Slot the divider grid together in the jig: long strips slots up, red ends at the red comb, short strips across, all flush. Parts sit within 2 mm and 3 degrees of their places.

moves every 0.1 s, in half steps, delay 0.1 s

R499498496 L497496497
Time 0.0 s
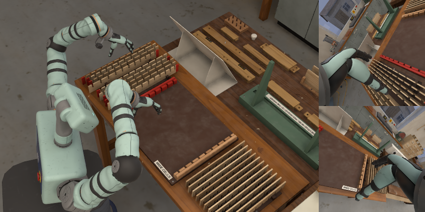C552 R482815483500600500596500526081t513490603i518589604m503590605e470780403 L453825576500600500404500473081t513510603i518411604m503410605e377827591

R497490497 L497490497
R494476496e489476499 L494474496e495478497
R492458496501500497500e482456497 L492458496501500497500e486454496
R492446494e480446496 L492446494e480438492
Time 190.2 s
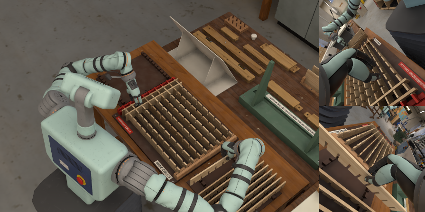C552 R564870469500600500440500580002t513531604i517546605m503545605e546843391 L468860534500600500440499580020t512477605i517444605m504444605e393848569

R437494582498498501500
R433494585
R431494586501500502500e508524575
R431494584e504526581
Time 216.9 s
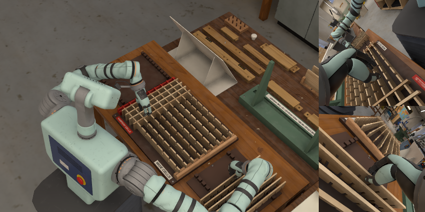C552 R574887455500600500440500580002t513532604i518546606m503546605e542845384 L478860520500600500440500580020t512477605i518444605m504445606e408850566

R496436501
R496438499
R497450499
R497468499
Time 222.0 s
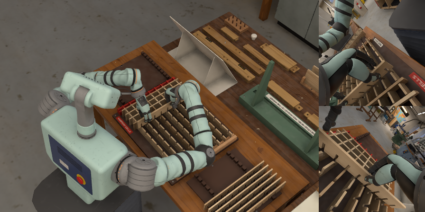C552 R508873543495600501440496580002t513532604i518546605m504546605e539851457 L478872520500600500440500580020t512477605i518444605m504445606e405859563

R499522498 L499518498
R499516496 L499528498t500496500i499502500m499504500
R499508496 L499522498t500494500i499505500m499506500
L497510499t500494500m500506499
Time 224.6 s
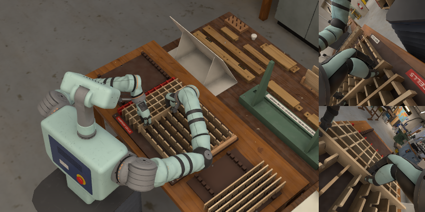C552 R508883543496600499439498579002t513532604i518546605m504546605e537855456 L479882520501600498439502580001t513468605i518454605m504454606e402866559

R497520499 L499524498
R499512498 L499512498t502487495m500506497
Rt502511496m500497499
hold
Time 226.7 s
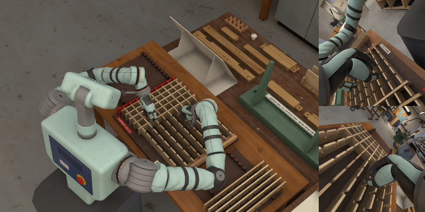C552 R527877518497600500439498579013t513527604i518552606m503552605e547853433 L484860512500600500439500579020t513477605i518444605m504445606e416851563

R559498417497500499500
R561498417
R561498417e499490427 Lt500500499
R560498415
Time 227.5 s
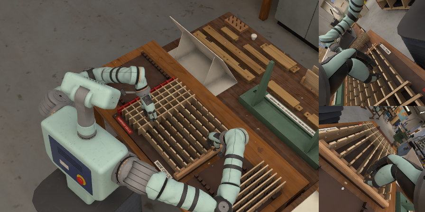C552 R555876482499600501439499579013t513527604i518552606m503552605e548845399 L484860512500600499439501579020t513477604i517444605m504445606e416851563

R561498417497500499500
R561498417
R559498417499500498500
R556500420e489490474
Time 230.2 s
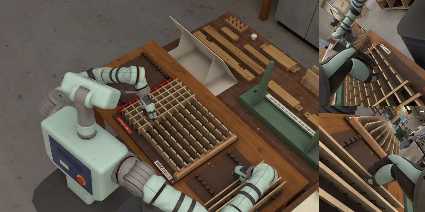C552 R578888450500600500440500580004t513530605i518547606m503547605e542844383 L484860513500600499439500579020t513477604i517444605m504445606e416851563

Rt500503499i499497499m500499500
Rt501508498i499495498m500499499
Rt501513496i499493497m500499498
R498496501m500498498
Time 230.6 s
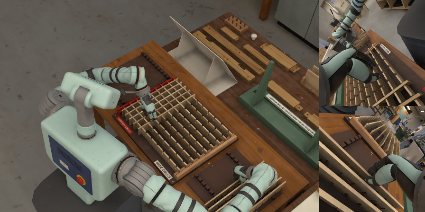C552 R578888450500600500440500580003t513531605i518545606m503546606e542844383 L484860513500600499439500579020t513477604i517444605m504445606e416851563

R498486501t501513495i499491496m500496498
R498474501t501512496
R496456499
R496440499
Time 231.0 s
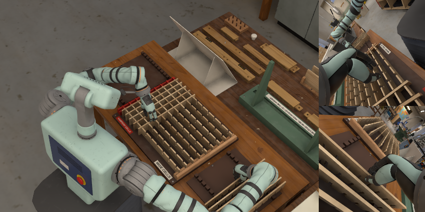C552 R578886451500600500440500580002t513532605i518545606m503546605e542843383 L484860513500600499439500579020t513477604i517444605m504445606e416851563

R497434499
R498438501
R497452499
R496468499
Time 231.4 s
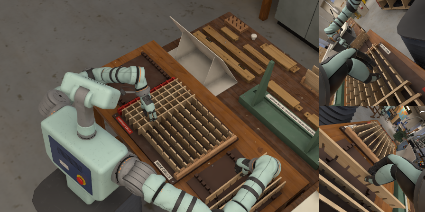C552 R578872451500600500440500580002t513531605i517545606m503546605e544835382 L484860513500600499439500579020t513477604i517444605m504445606e416851563

R496482501
hold
R497496499
hold
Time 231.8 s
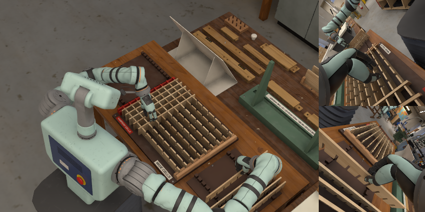C552 R578870451500600500440500580002t513531605i517545606m503546605e544833382 L484860513500600499439500579020t513477604i517444605m504445606e416851563

R496496501
R487496513 L496496501502502499500
R473494528 L496494501
R457494550
R446496566498500501500 L497496499
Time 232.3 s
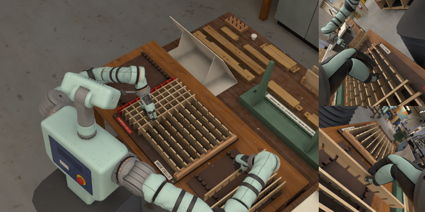C552 R576870454500600500440500580002t513531605i517545606m503546605e544833382 L484860513500600500440500580020t513477604i517444605m504445606e416851564

R439496577
R438494580
R436494580
R434494581501500502500
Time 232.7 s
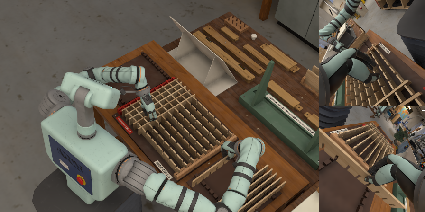C552 R565870467500600499440501580002t513531605i517545606m503546605e547836389 L484860513500600500440500580020t513477604i517444605m504445606e416850564

R436494580
R436494580e512530568
R434494581501500502500
R436494580
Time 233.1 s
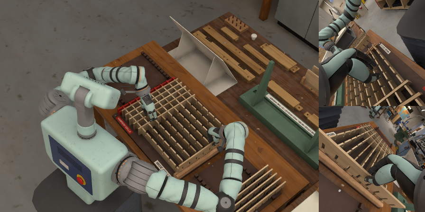C552 R550869487499600498440501580002t512531605i517545606m503546605e550841402 L484860513500600500440500580020t513477604i517444605m504445606e416850564

R437494582
R434496581
R434494581501500502500
R436494580
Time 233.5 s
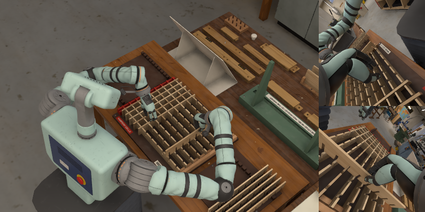C552 R537869505498600498440501580002t512531605i517545606m503546605e552844419 L484860513500600500440500580020t513477604i517444605m504445606e416850564

R436496580
R436496580
R439496577501502502500e474510587 L497502499
R444498571 L497508499
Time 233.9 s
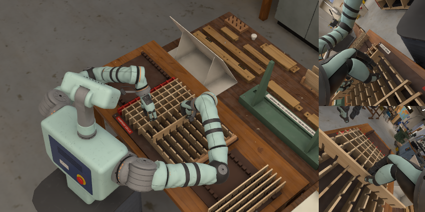C552 R523869523497600497440501580002t512531605i517545606m503546605e549845438 L484860513500600500440500580020t513477604i517444605m504445606e416850564

R457506554 L497514499
R471512533 L497518499
R485512513 L497516497
R494510502 L499510496
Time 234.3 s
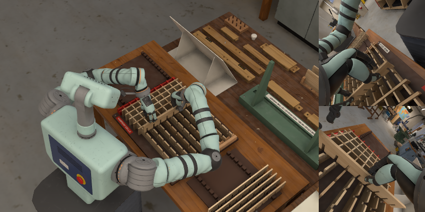C552 R514870535496600497440500580002t512531605i517545606m503546605e544847450 L484863513500600500440500580020t513477604i517444605m504445606e415853563

L499504498
hold
hold
L499518498
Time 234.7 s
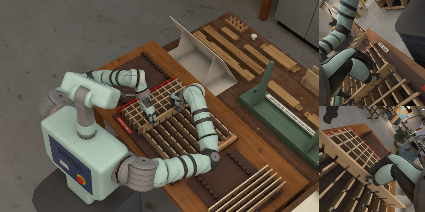C552 R513872536496600497440500580002t512531605i517545606m503546605e543848451 L484865513500600500440500580020t513477604i517444605m504445606e414854562

R500498500501500497500 L499536498
R500502500 L499532498
R499504498 L499518498
R499514498 L499512498
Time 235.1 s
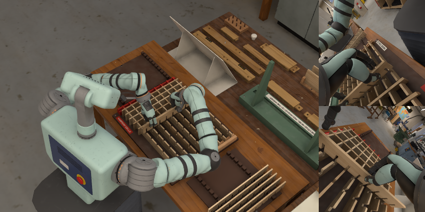C552 R514873536497600498440500580002t512531605i517545606m503546605e543848450 L484871513500600500440500580020t513477604i517444605m504445606e413858561

R499522498 L499512496e499516490
R497522499 L497520499e496524487
R497516499 L497528499t500498500i500503500m500504499
R497508499502502499500 L497520499t500496500i500505500m500506499
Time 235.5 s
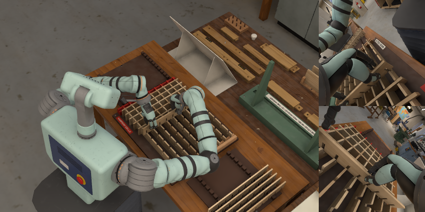C552 R514877536497600498440500580002t512531605i517545606m503546605e542851450 L484875513500600500440500580020t513477604i517444605m504445606e412862559

L497510499i500505500
R499496498500500500500 L499502498t500497500i500506500m500505500
R499496498 L499498498t500497500i500506500m500504500
Lt500497500i500506499m500504500
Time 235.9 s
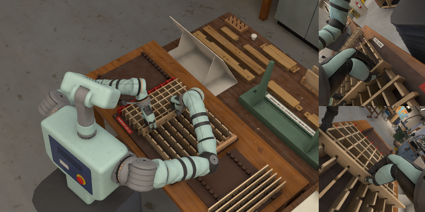C552 R514879536498600498441500581002t512531605i517545606m503546605e542852449 L484879513500600500440500580010t513473604i517450606m504451605e411864557

Lt500497500i500506499m500505500
Lt500496500i500502500m500505500
Lt500499500m500500499
Lt500496499i500503499m500501499
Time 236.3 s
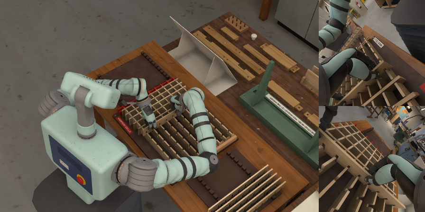C552 R514879536498600498441500581002t512532605i517545606m503546605e542852449 L484879513500600500440500580003t513471605i518455606m504455606e411864557

Lt501492497i500506497m500502498
Lt501490496i500507496m500504498
Li499507497
Rt501513496i500492498 Lt501490497i499507498m500504499
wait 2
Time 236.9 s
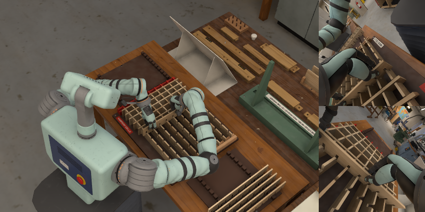C552 R514879536498600498441500581002t513532605i518545606m503546605e542852449 L484879513500600500440500580002t513470604i518455605m503455605e411864557

hold
R497498497 L497500499
R497500497
L499502496502500499500
R497502499502498499500 L499504496
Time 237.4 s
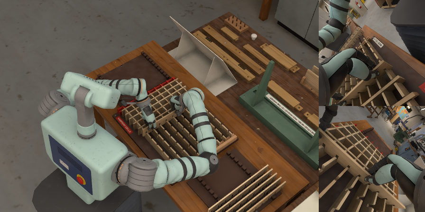C552 R514879536498600498441500581002t513532605i519545606m503546605e542852449 L484879513500600500440500580002t513470604i518456605m503455605e411865557

R497506497 L499506498
R499510496 L499510498
R499516498 L497516499
R497520499i498491496 L497520499
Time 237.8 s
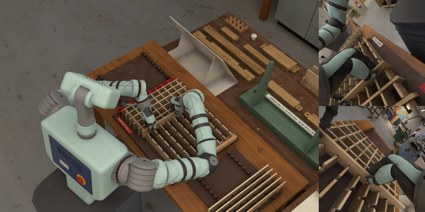C552 R514881535498600499440499580002t512532605i519545606m503546605e542853449 L484881512500600501440500580002t513470604i518456605m503455605e410866557

R497522499 L499524498
R497522499 L499522498
R499512498499500498500 L497512499
L497502499
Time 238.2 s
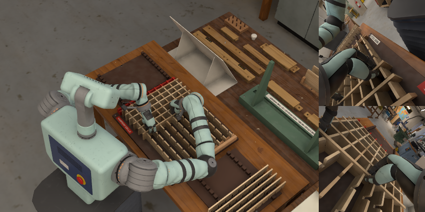C552 R514886536498600499440499580002t512532605i517545606m503546605e541856448 L484887512500600501440500580002t513470604i518456605m503455605e409869555

hold
hold
R499500498t501506498i500495498m500498499 Lt500495499i500504499m500502499
R499502498t499500500i500500501m500499500 L499502498t499500500i500501500m500501500
Rt500499500i500501500m500501500 Lt500501500i500499500m500499500
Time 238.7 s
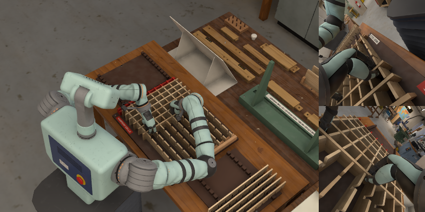C552 R514887536498600499440500580002t512532605i517546606m503546605e540856448 L484887512500600501440500580002t513470604i518456606m503455605e408869554

R497498499t500498500i500501500m500502500 L498498501t500501500i500498500m500498500
R497488499t500498500i500502500m500503500 L498488501t500502500i500497500m500497500
R499476498t500497500i500503500m500503500 L499476498t500499500i500501500m500501500
R502462493t501496500i500505500m500503500 L500458494t500504500i500495500m500495500e516482510
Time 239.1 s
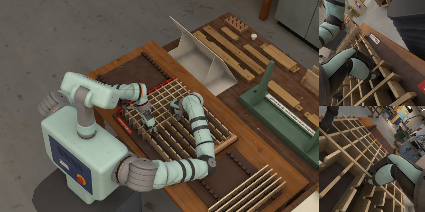C552 R514886536498600499440500580007t512529605i517548606m503549605e541856448 L484886513500600501440500580007t512472605i518453606m503453606e409869555

R508456485t501498500i500504499 L503442491t500506500i500491500m500491500
R523462467i500502499 L511428484t500505500
R539472447m501501500 L519418475t500502500
R554484427 L522422470498498501500
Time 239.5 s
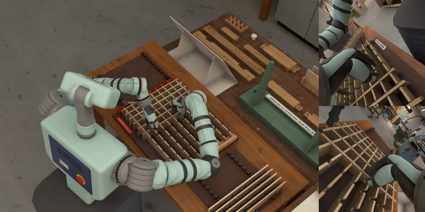C552 R517878531499600499440500580013t513526605i517552605m503551605e544852445 L486873510500600501440499580019t512477605i518445606m503445606e414862558

R563492416e519500418 L520432470e547458501
R563496412t500501499 L512454479
R563498412 L505476490
R564498414 L501490496
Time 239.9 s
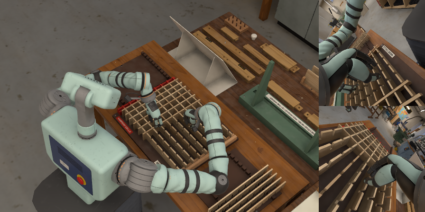C552 R531877512498600499440499580012t513527605i517552605m504552605e549851428 L490861505500600500439500579020t512477605i518444606m503444606e424852559

R564498414499500498500 L497496499
R563498412
R563496412
R563496412
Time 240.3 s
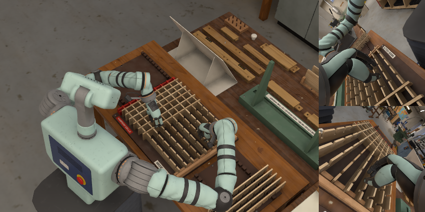C552 R546877493499600500440500580012t513527604i517552605m504552605e550847408 L490860505500600500439500579020t512477605i518444606m503444606e425851559

R563498412e488484439
R564498414
R564498414
R563496412
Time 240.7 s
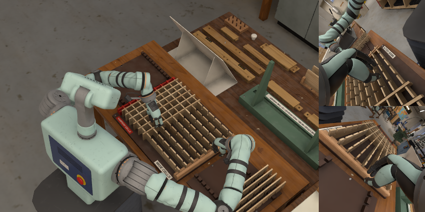C552 R560877474499600500440499580012t513527604i517552605m504552605e547842393 L490860505500600500439500579020t512477605i518444606m503444606e424851559

R563496412499500498500
R564498414
R560500415
R550508429
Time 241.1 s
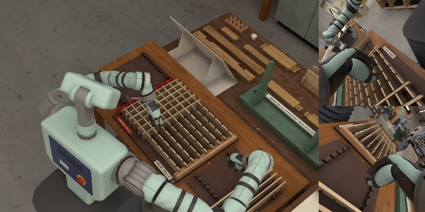C552 R573876458499600501440499580012t513527604i517552605m504552605e544837384 L490860505500600500439500579020t512477605i518444606m503444606e424851559

R539518445
R523522467
R508520485
R500510494
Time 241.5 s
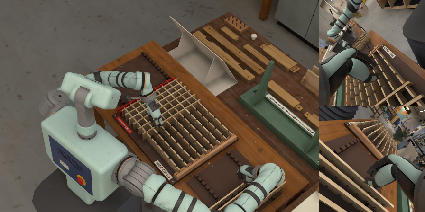C552 R582881446499600500440499580012t513527604i517552605m504552605e543837382 L490860505500600500439500579020t512477605i518444606m503444606e424851559

hold
hold
R494510502
R494522502501498497500
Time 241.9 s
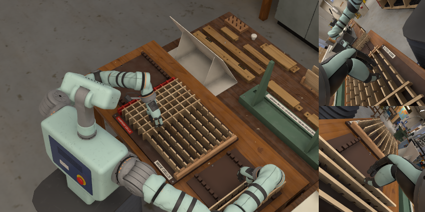C552 R582882445500600500440500580012t513527604i517552605m504552605e543837382 L490860505500600500439500579020t512477605i518444606m503444606e424851559

R496524501
R496522499t500501500i500498500m500497500
R496514499t500504500i500495500m500495500
R496506499m500495500
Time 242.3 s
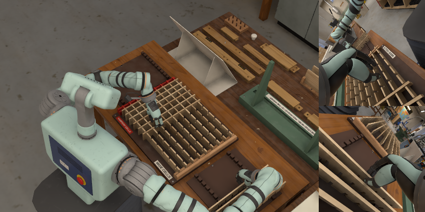C552 R582888445500600500440500580010t513528604i517551605m504550605e542841382 L490860505500600500439500579020t512477605i518444606m503444606e424851559

Rt500504500i500495500m500495500
Rt500504500i500495500m500494500
Rt500499500i500494500m500500499
Rt500504499i500498499m500499499
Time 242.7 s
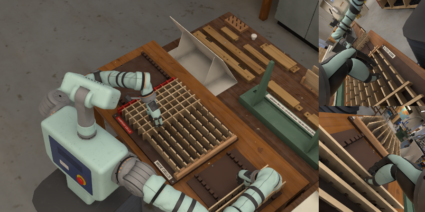C552 R582889446501600500440500580003t513530605i517546606m504546606e542842382 L490860505500600500439500579020t512477605i518444606m503444606e424851559

Rt501509497i500497498m500498498
R498496501t501513495i500495497m500496498
R498486501t501511496
R497474499i499493497m500495498
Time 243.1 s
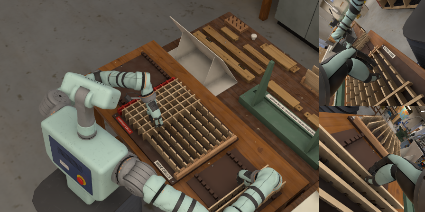C552 R582889446500600500440500580002t513531604i518546605m504546605e542842382 L490860505500600500439500579020t512477605i518444606m503444606e424851559

R497456499
R497440499
R496434499
R496438499
